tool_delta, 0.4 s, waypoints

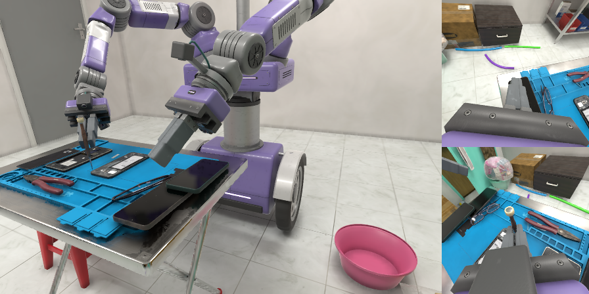R -320 190 578, 23 52 -82, -96 0 -27, 8. L -98 151 373, -58 64 -50, -65 0 76, 0. Camera 272, -1 35 94, 100 4 0

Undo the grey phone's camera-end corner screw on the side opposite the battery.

R499496499489499508492 L500500501500501500501
